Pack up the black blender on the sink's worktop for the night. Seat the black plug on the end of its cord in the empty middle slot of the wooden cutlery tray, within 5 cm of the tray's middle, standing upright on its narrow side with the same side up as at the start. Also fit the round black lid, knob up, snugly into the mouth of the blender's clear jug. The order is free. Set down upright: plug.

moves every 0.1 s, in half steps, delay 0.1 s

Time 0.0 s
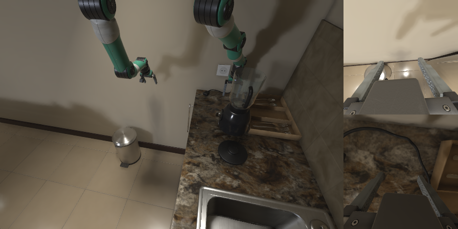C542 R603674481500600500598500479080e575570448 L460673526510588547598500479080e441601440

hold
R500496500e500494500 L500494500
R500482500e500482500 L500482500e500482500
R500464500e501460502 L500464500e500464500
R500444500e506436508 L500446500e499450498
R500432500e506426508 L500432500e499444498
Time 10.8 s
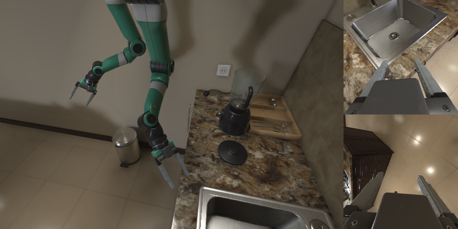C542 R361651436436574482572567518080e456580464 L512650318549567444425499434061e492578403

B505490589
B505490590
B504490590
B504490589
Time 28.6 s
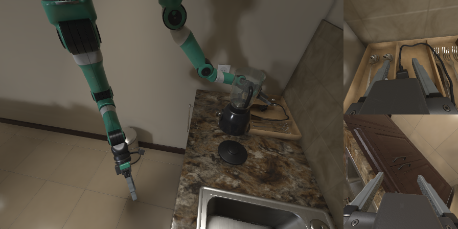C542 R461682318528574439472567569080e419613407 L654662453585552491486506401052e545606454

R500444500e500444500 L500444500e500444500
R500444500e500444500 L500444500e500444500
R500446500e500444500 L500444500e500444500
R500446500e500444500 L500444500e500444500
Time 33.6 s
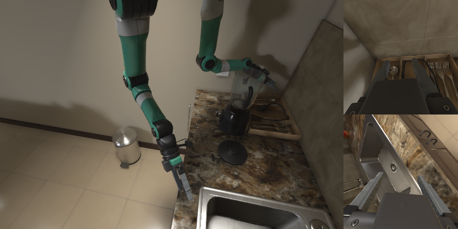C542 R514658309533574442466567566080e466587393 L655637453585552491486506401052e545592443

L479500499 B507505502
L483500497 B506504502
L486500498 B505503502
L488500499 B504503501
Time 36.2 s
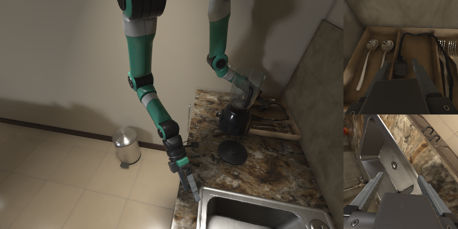C542 R520658308533574442466567566080e471587392 L652670454577564498498500400052e558591445

L513524498
L517530498
L513528500
L508520503
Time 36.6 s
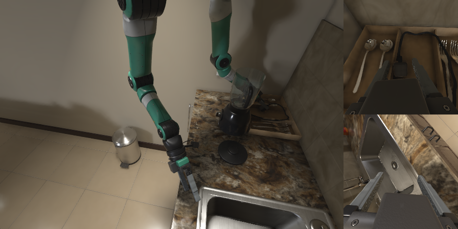C542 R520658308533574442466567566080e471587392 L654674454577564498498499400052e563591446

hold
L503504501
L500502500500500500460
L502500499500500500460
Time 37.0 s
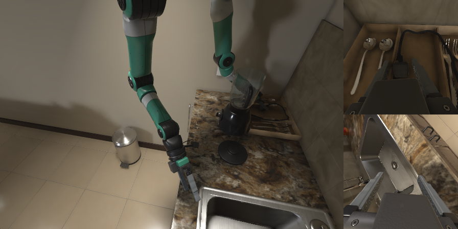C542 R520658308533574442466567566080e471587392 L654675454577564498498500400052e567590447

L500500500500500500460
L500500500500500500464
hold
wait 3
L503496496496500500500
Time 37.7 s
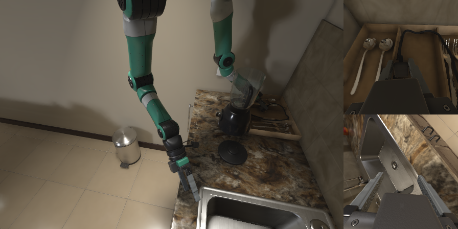C542 R520658308533574442466567566080e471587392 L654675454577564498498500400035e567590447

L504492494488500499500
L504488491482500500500
L502486490477498503500
L499488489472498507500
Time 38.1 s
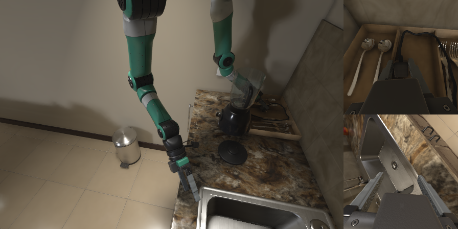C542 R520658308533574442466567566080e471587392 L655674453577564494498494400035e567590447

L499490489468498512500
L499492489463498516500
L502494490462496523500
L503498492461494530500
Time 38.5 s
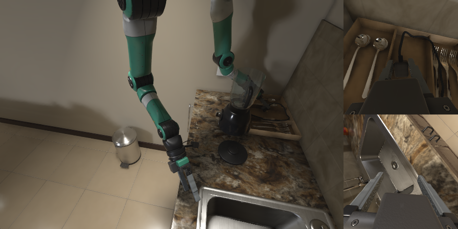C542 R520658308533574442466567566080e471587392 L655673451573567484500476403035e566590448

L503500492463494538500
L502502490466492544500
L502502490470488548500
L501504488474482551500
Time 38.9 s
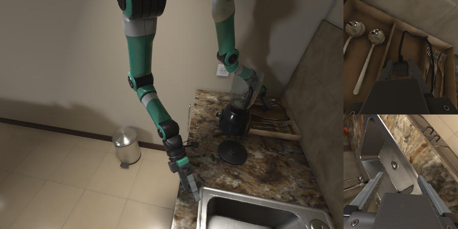C542 R520658308533574442466567566080e471587392 L655673450559575472510458410035e572588451

L499506489479476553500
L496506488485470555500
L496504488491466554500
L494504487499464552500
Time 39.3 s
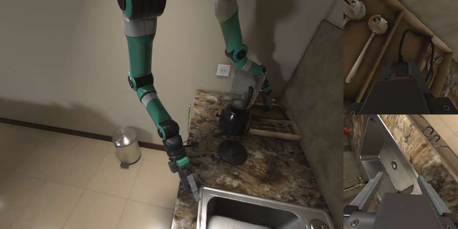C542 R520658308533574442466567566080e471587392 L655674448540586469534455418035e583584453

L494504487504464549500
L491504487511462544500
L491502487515460539500
L488504486519456533500
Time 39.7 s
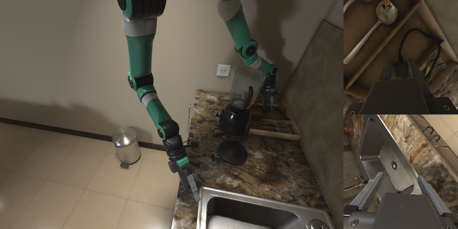C542 R520658308533574442466567566080e471587392 L654674446521595478560469426035e593579452

L486504485518452527500
L484506486517448521500
L481506485515446517500
L482508487513450512500
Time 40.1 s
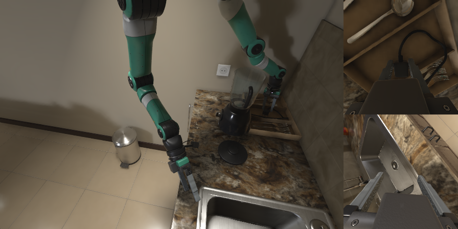C542 R520658308533574442466567566080e471587392 L652675443510599491581486442035e598575447

L485506487511456508500
L489506492507470505500
hold
hold
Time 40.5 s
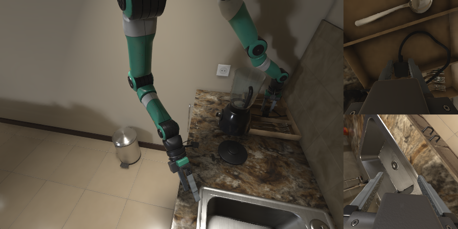C542 R520658308533574442466567566080e471587392 L649676442507600499592493461035e599575443

hold
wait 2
L498502496
L498502492499498498500
L498504492
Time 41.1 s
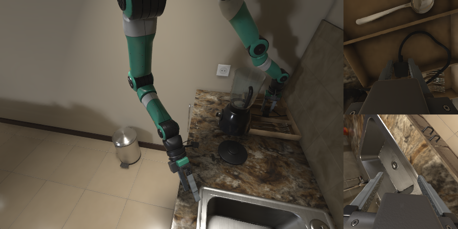C542 R520658308533574442466567566080e471587392 L649676442507600499593494463035e600574443

L497502495500500500510
L499502498500500500505
hold
L500500500
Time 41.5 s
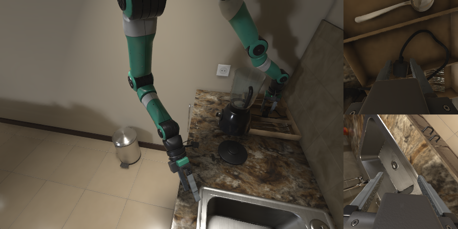C542 R520658308533574442466567566080e471587392 L649677441507600499593493463044e600574442

hold
hold
L500500500500500500506
hold
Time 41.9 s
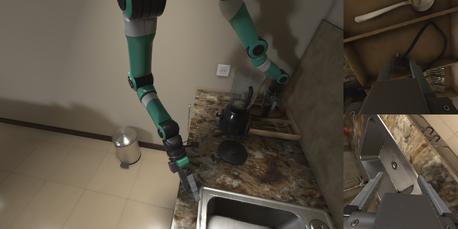C542 R520658308533574442466567566080e471587392 L649677441507600499593493463040e599575442

hold
hold
hold
hold
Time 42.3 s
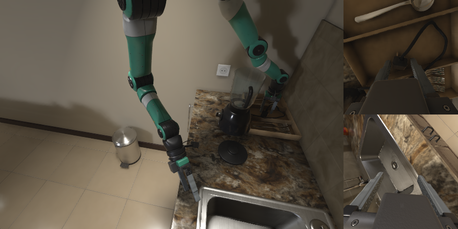C542 R520658308533574442466567566080e471587392 L649677441507600499593493463046e599575442

L500500500500512500497
L500500500500522500496
L500500500502522499500
L500500500502514499497
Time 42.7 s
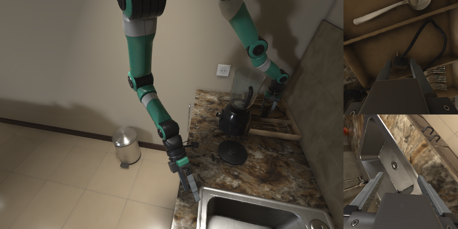C542 R520658308533574442466567566080e471587392 L649677441507600499590493457042e599575442

hold
L500500500500502500497
L500500500
L500500500500500500497
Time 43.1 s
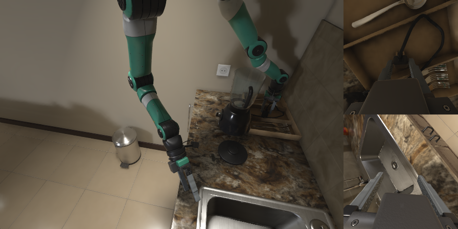C542 R520658308533574442466567566080e471587392 L649677441507600499588493453037e599575442

hold
L500500500500502500500
L500500500500506500500
L503500501500512500500
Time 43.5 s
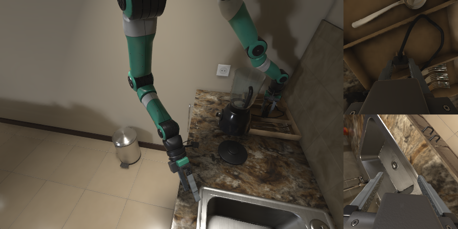C542 R520658308533574442466567566080e471587392 L649677441507600499588493453036e599575442

L504498504501520497500
L508498507501530497500
L509496509503538496500
L511496508503544496500
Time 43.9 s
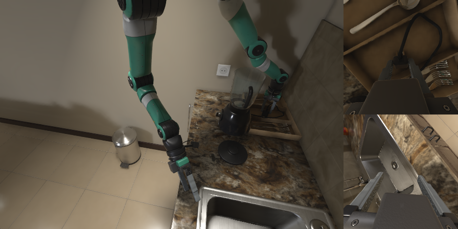C542 R520658308533574442466567566080e471587392 L650677441508600499582493443036e599575443

L512494510504546494500
L509496509504548494500
L510496511504548494500
L509498509504548496500
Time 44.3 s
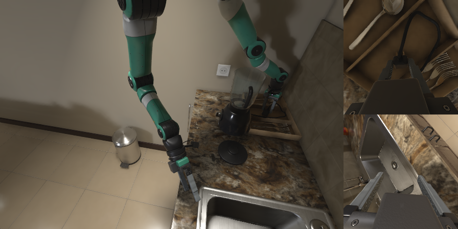C542 R520658308533574442466567566080e471587392 L651676443511599498564492424036e598576444

L508496512504548496500
L507498510504548496500
L505498511504548494500
L505500511505546493500
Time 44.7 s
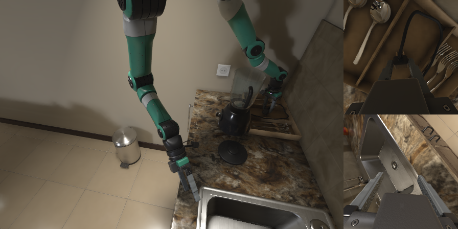C542 R520658308533574442466567566080e471587392 L653675444512599497542492410036e598576445

L504500512505546493500
L502500513506548495500
L502500513506548495500
L501502511506548495500
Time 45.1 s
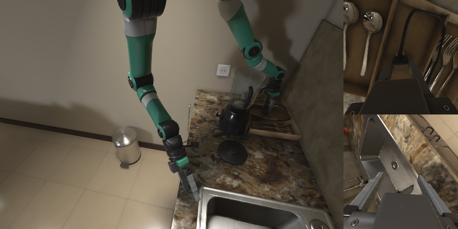C542 R520658308533574442466567566080e471587392 L653675446515599496517494402036e596577446

L499502512505548493500
L499504512505546493500
L497502513506544495500
L498502510504540496500
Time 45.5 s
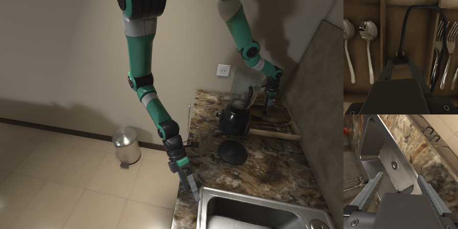C542 R520658308533574442466567566080e471587392 L653676448518598495491497400036e594579447

L497502508504532496500
L496502506503524496500
L498502505503516496500
L501500502
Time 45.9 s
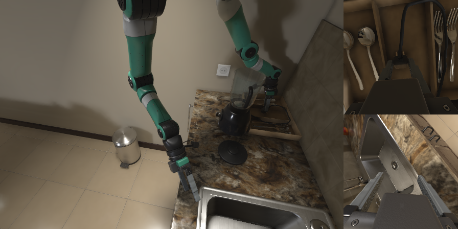C542 R520658308533574442466567566080e471587392 L653676449519598494473500404036e592580448

hold
hold
hold
L502502499498500496500
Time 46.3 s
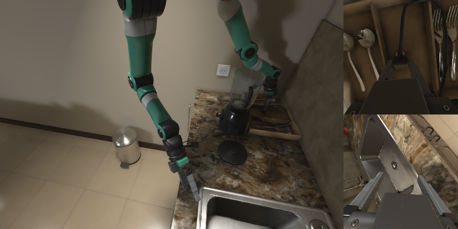C542 R520658308533574442466567566080e471587392 L653676450520598494471500404036e592580448

L504502500496500491500
L506504499494500483500
L507504501492500475500
L508504498491500469500
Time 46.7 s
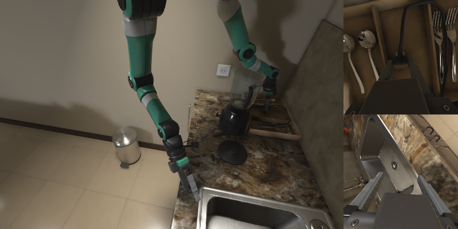C542 R520658308533574442466567566080e471587392 L654676450525597492471500404036e590581448

L508506498488500463500
L507506496489500461500
L505506497488500459500
L505506497488500459500
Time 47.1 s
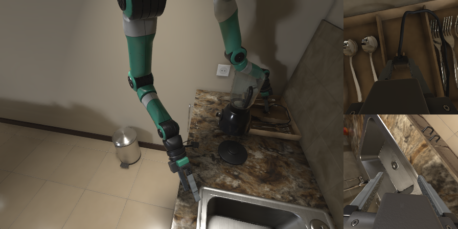C542 R520658308533574442466567566080e471587392 L655677449543589486470500405036e581586449

L506506499487500460500
L504506500488498463500
L504506503490498467500
L504506503494498474500
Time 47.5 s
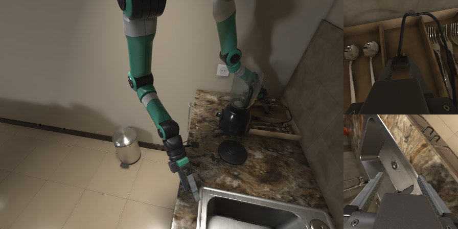C542 R520658308533574442466567566080e471587392 L656677449561576480470499405036e575588450

L503504505495498480500
L503504505
hold
hold
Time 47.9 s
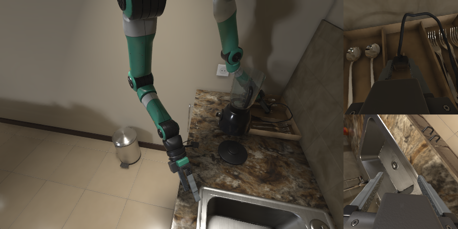C542 R520658308533574442466567566080e471587392 L656677449570568478471500404036e577587452

hold
hold
hold
L499502498503500505490
L499500498504500512490
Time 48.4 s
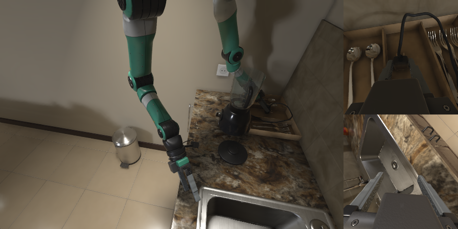C542 R520658308533574442466567566080e471587392 L656677449570568478471500404036e578586452

L496498497504500518490
L496496497507500523500
L493494499510500529500
L495494503511500535500
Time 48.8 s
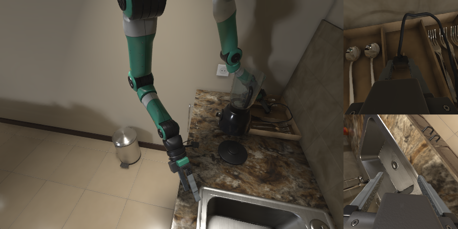C542 R520658308533574442466567566080e471587392 L656677449564574480470499405035e576587450

L496494504512498538500
L496496506513498540500
L496498504513498540500
L497500504512498538500
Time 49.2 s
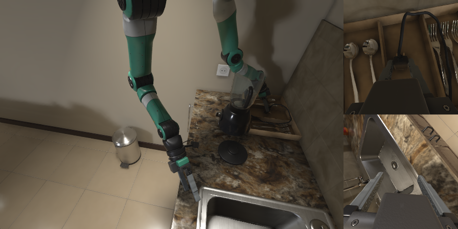C542 R520658308533574442466567566080e471587392 L655676449548586484470499405035e577587449

L496502502512500537500
L498502501512500532500
L498504501509500527500
L498502501506500521510
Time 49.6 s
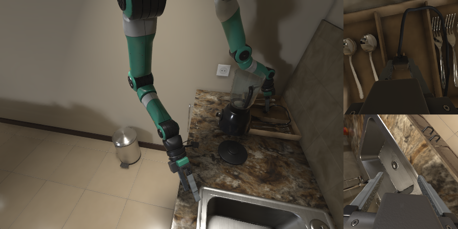C542 R520658308533574442466567566080e471587392 L655677449530595491471500404035e587582448

hold
hold
hold
hold
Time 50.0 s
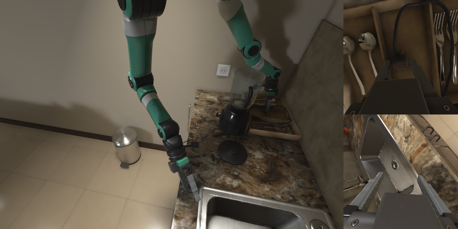C542 R520658308533574442466567566080e471587392 L655677449521598493471500404045e595577448

L504502498498500496500
L506502499497502490500
L506502499496504482500
L506502499492504475500
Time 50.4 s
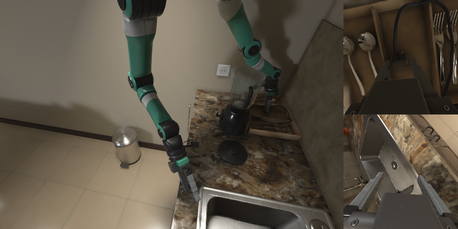C542 R520658308533574442466567566080e471587392 L655677449522597493471500404045e595578448

L508502498489504470500
L508502498489502465500
L509500500488500462500
L506500499489496461500
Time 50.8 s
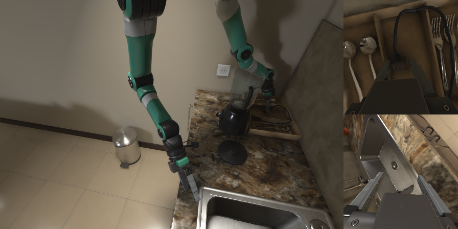C542 R520658308533574442466567566080e471587392 L656677449536592487468499405045e586583449

L506500499488492459500
L506500499489488461500
L505500502490484462500
L505498502492482466500
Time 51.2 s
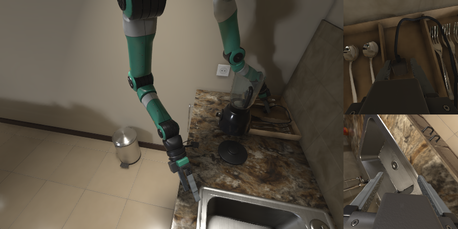C542 R520658308533574442466567566080e471587392 L658677448556581483471500404045e578586449

L504498503493482472500
L502500504496484479500
L500500504498488487500
hold
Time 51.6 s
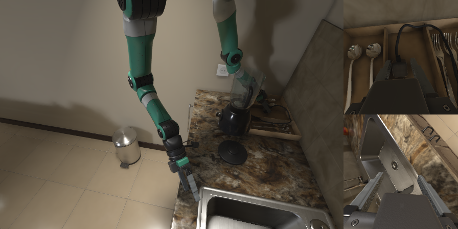C542 R520658308533574442466567566080e471587392 L658677449570570486480500402045e576587449

hold
hold
hold
hold
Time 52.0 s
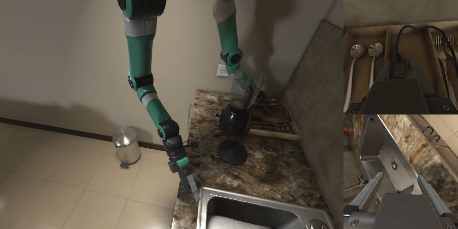C542 R520658308533574442466567566080e471587392 L658677449572568488483500401045e576587449

L502498499499500494500
L502496499497498490500
L500492500497496486500
L501490502497494486500
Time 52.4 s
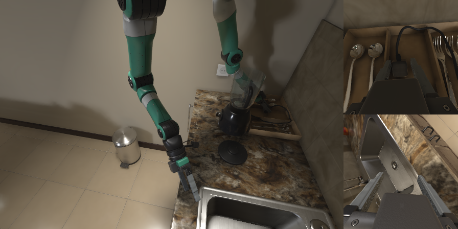C542 R520658308533574442466567566080e471587392 L658677449574566487484500401045e577587449

L499492503499494489500
hold
L501498502
L501500502500500500460
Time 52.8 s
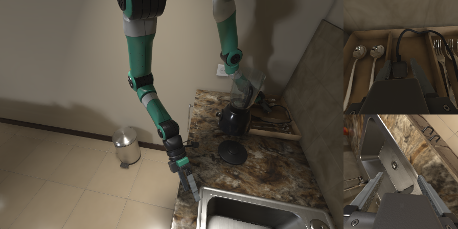C542 R520658308533574442466567566080e471587392 L658676449578562489486500401045e576587449

L500500500500500500460
L500500500500500500460
L500500500500500500460
L500500500500500500490
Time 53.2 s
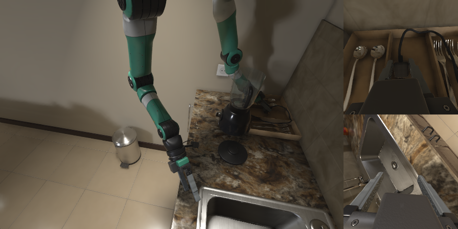C542 R520658308533574442466567566080e471587392 L658676449578562489486500401035e576587449

L500500500500500500490
L500500500500502500490
L501500497500506504500
L501498497501512511500
L501498497504514516500
L498498501504514522500
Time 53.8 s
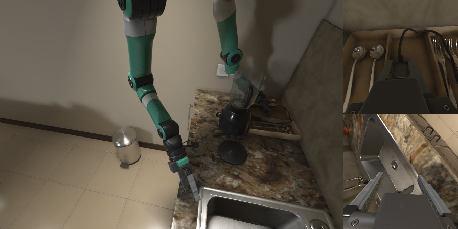C542 R520658308533574442466567566080e471587392 L658676449576563487483499401035e576587449

L497498499506514526500
L496498500508514534500
L493498504511512539500
L489500505512510543500
